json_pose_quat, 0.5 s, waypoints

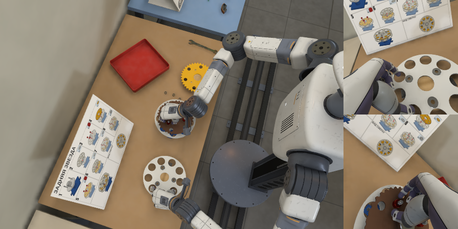R 540 33 105, 0 1 -100, 99 12 0, 15, tips 15 25 124, 15 68 125, 7 43 74, -10 40 67, -22 39 60. L 472 326 55, 5 -33 -94, -99 -16 0, 48, tips 15 -3 125, 15 -90 126, 6 -43 74, -10 -40 66, -22 -39 60. Base. Camera 446 436 1321, 7 -34 -94, -95 -30 4
{"right": {"position": [0.540, 0.033, 0.105], "rotation": [0.002, -0.665, -0.747, -0.002], "gripper": 0.015, "thumb": [0.015, 0.025, 0.124], "index": [0.015, 0.068, 0.125], "middle": [0.007, 0.043, 0.074], "ring": [-0.010, 0.040, 0.067], "little": [-0.022, 0.039, 0.060]}, "left": {"position": [0.472, 0.326, 0.055], "rotation": [0.110, 0.752, -0.637, 0.130], "gripper": 0.048, "thumb": [0.015, -0.003, 0.125], "index": [0.015, -0.090, 0.126], "middle": [0.006, -0.043, 0.074], "ring": [-0.010, -0.040, 0.066], "little": [-0.022, -0.039, 0.060]}, "base": [0.000, 0.000, 0.000]}

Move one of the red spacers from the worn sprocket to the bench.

{"right": {"position": [0.540, 0.033, 0.104], "gripper": 0.005, "thumb": [0.015, 0.033, 0.124], "index": [0.016, 0.061, 0.125], "middle": [0.006, 0.044, 0.074], "ring": [-0.010, 0.040, 0.066], "little": [-0.021, 0.039, 0.060]}, "left": {"rotation": [0.113, 0.750, -0.637, 0.136], "index": [0.015, -0.091, 0.125], "middle": [0.006, -0.043, 0.073], "little": [-0.021, -0.039, 0.059]}}
